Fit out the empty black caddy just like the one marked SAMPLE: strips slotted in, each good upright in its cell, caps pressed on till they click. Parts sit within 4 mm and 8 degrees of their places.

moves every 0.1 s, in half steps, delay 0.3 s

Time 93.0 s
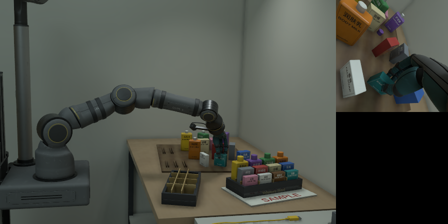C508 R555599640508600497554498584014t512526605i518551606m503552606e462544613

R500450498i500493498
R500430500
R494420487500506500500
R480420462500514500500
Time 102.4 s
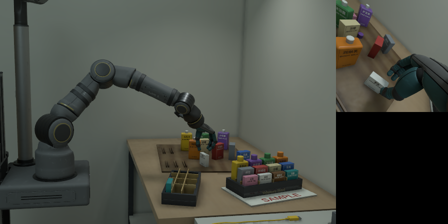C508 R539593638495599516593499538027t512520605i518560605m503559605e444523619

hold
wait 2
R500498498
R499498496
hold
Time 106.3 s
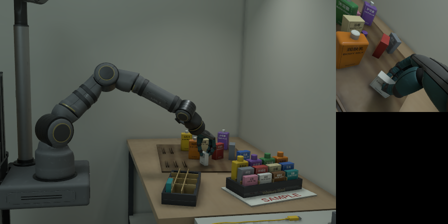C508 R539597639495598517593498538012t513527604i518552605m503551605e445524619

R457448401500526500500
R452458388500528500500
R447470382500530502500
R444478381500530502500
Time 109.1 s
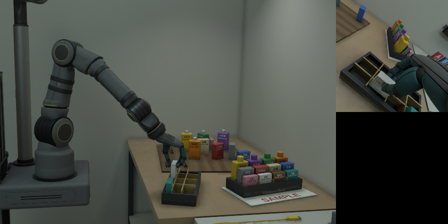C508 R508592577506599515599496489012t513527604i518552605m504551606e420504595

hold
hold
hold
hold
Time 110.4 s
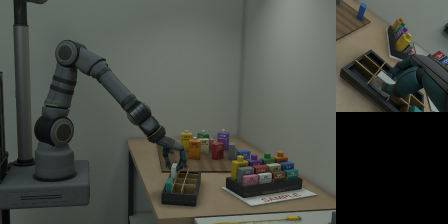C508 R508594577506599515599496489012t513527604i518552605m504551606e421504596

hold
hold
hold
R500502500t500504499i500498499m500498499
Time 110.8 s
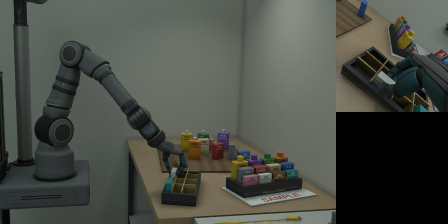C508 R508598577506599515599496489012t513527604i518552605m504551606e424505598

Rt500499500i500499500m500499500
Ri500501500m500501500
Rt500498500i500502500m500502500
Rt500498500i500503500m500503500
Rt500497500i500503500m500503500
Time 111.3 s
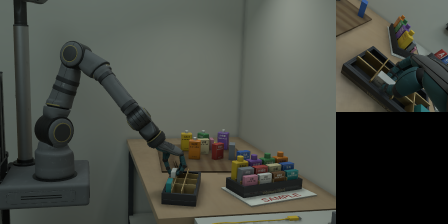C508 R508598577506599515599496489014t513525605i518552605m504552606e424505598

Rt500492500i500508500m500509500
Rt500492500i500508500m500509500
hold
hold
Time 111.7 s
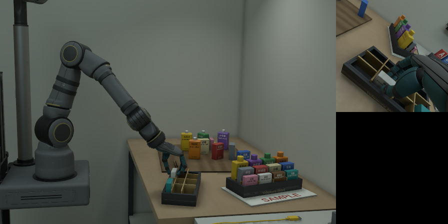C508 R508598577506599515599496489020t513523605i518555605m504555606e424505598

hold
hold
R502490500
R502476500
R507462509502502500500
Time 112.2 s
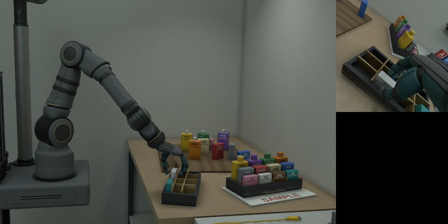C508 R508598577506599515599496489034t513516605i518563605m504563606e424505598

R516456526504506499500
R532458552506512499500e482498513
R545464576510520499500e500506544
R556474595512524498500e515518579
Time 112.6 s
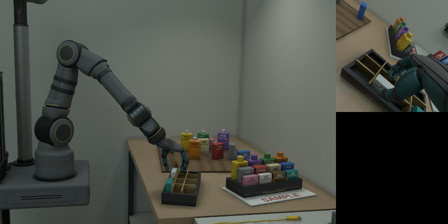C508 R509593578506598516599496488034t513516605i518563605m504563606e420504596

R562480606514528498500e522528600
R565486612514528498500
R565488616514528496500
R565492616514528496500
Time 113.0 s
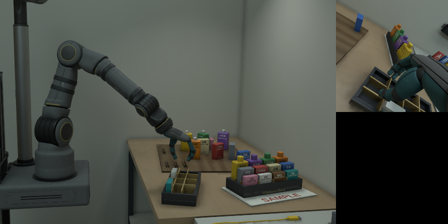C508 R518588593509597521597496475034t513516605i518563605m504563606e421506606

R563494616513528494500
R563494616513530494500
R563496616513530492500
R561498616513530492500
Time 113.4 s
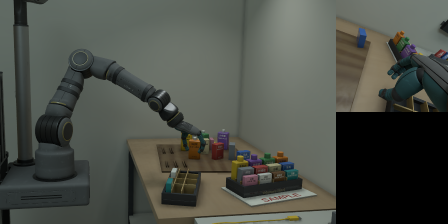C508 R529586613515595526591497459034t513516605i518563605m504563606e425516626

R561500616515530492500
R561502616515530492500
R561502616515530492500e538604539
R559506613513528490500
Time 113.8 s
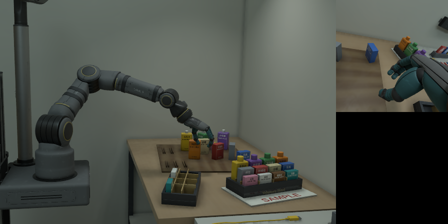C508 R538585631522593529584497446034t513516605i518563605m504563606e427528638

R554508607511526490500
R546512592509522491500
R537516575509520493500
R526516553507514495500
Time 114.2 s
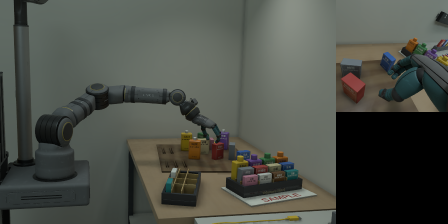C508 R549586651532589531573498432034t513516605i518563605m504563606e434545645

hold
R506502511
hold
hold
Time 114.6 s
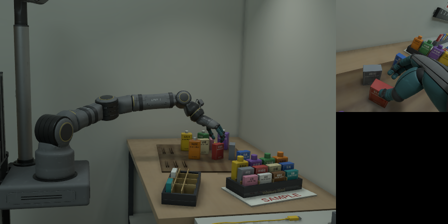C508 R555589664539587531565498424034t513516605i518563605m504563606e444557642

hold
hold
hold
R499498496
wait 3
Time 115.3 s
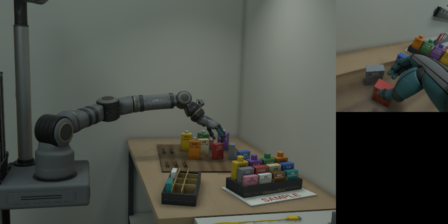C508 R555589664539587531565499424034t513516605i518563605m504563606e444557642

R500508498500502500500
R500518498500504500500
R500524498
R500524498
R500524498
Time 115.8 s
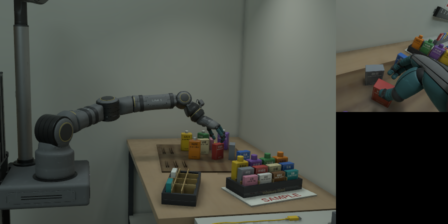C508 R555590664539587531564499423034t513516605i518563605m504563606e444558643

R500522498
hold
R502506498
hold
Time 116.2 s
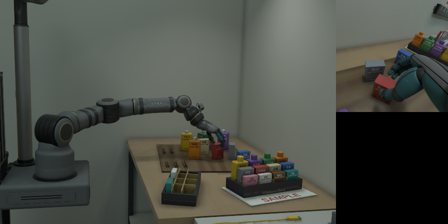C508 R555594664539587531564499423034t513516605i518563605m504563606e444559643

hold
hold
Rt500504500i500497500m500496499
Rt500506500i500495500m500494499
Rt500506500i500495500
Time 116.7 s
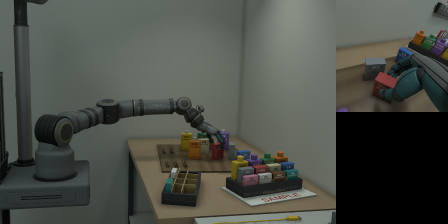C508 R555595664539587531564498423034t513516605i518563605m504563606e444560643

Rt500505500i500494500m500495500
Rt500505500i500494500m500496500
Rt500499500i500494500m500495500
Rt500503499i500498499m499500500
R500500498t501508497i499497498m500500499
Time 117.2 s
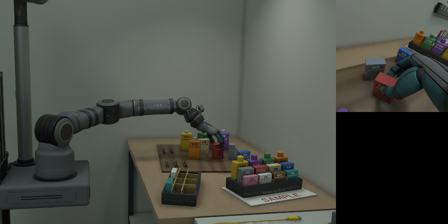C508 R555595664539587531564498423022t513522605i518556606m504557605e444560643

R500498498t501511497
R499484496i500495499m500498499
R499466492500498500500i500494499
R493450479500496500500t500507499m500496499
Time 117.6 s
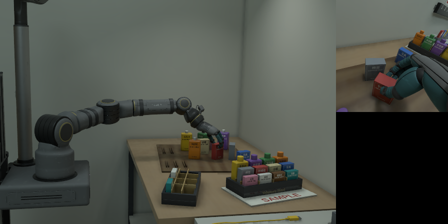C508 R555595664539587531564498423021t513523604i518555605m504556605e444560643

R484440462500492500500
R472438435500486500500e446442518
R461442413500480500500
R454452393500476500500
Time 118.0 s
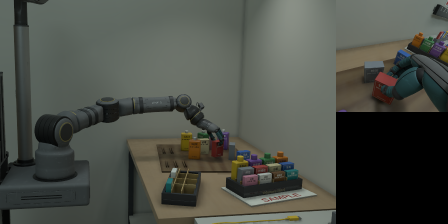C508 R555590663539587531565498424020t513523604i518555605m504556605e442555644

R449462382500474500500
R448472376500472500500
R445480372500472500500
R445486372498472500500e473386411
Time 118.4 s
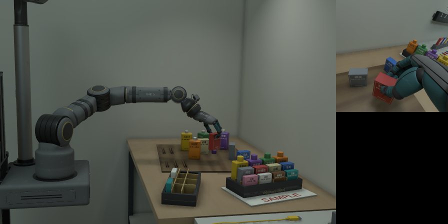C508 R548580648535586536573498432020t512523604i518555605m504556605e431540644

R445490372498472502500e479396394
R445492372498472502500e483408381
R447494372498470502500e486420373
R448498374498470500500e488436376
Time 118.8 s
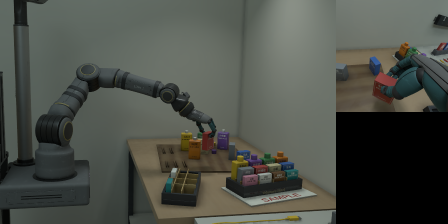C508 R539577627530586541583498445020t512523604i518555605m504556605e425520630

R448502374498470500500e490454388
R448506376500472500500e495472410
R448510376500472500500e507486434
R451516384500472500500e521500461
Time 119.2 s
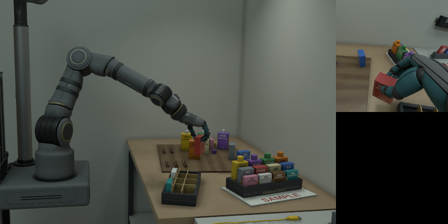C508 R530576609522586545591498458020t512523604i518555605m504556605e424510614

R457522395498474500500
R464530416498480500500
R475534437498486500500
R485528464500492502500
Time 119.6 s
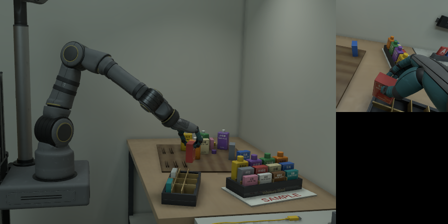C508 R520578586514586548597498475020t512523604i518555605m504556605e426506600

hold
hold
hold
hold
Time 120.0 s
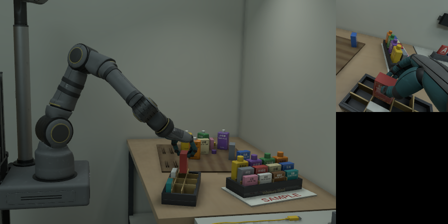C508 R515583575510587549599498483020t512523604i518555605m504556605e431509599

hold
hold
R502500502
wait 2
R498502500
R494506501
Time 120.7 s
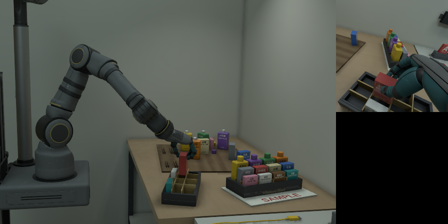C508 R516583575510587549599499483020t512523604i518555605m504556605e432509599

R494510501
R496512501502500500500
R500516500
R500520498
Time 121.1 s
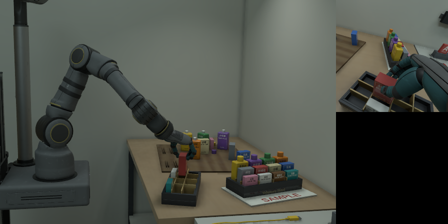C508 R515584576510587549599499483020t512523604i518555605m504556605e431508599

hold
R500508498
hold
hold
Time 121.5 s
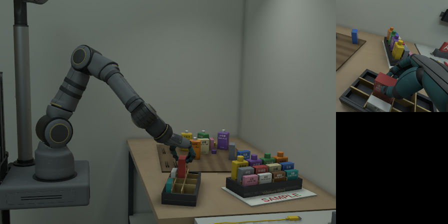C508 R515587576510586550599499483020t512523604i518555605m504556605e433509599

R502512500
R502522500
R500532500
R500532500
R500524500
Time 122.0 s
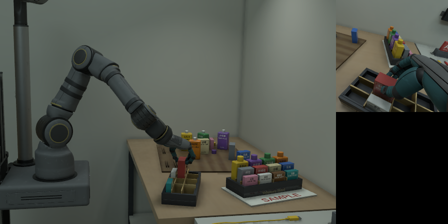C508 R515588576510586550599498483020t512523604i518555605m504556605e434510599

hold
hold
hold
Rt500504499i500497499m500499500
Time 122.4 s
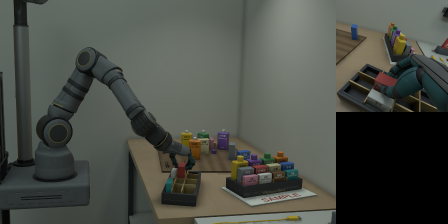C508 R515593576510586550599499483020t512523604i518555605m504556605e437511599

Rt500499500i500499500m500499500
Ri500501500m500501500
Rt500499500i500502500m500502500
Rt500498500i500503500m500503500
Rt500497500i500503500m500503500
Rt500494500i500506500m500505500
hold
Rt500497500m500503500
